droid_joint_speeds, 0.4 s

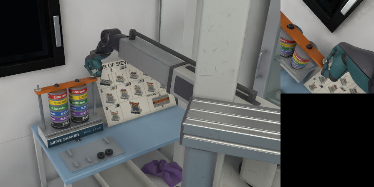R joints -57 96 255 4 -59 -6, 484 723 257, 0 0 -100, 46 89 0, 0, tips 18 31 105, 18 61 104, 7 32 73, -8 29 66, -17 31 58. Torso joints 679. Base. Camera -677 154 814, 86 26 -45, 30 -96 2

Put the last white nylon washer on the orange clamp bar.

[0.00, -0.02, -0.003, 0.00, 0.02, 0.00, 1.00, 0.000, 0.000, 0.000, 0.000, 0.000, 0.000, 0.000, 0.000, 0.000, 0.000, 0.000, 0.000, 0.000, 0.000, 0.000, 0.000, 0.000, 0.000, 0.000]
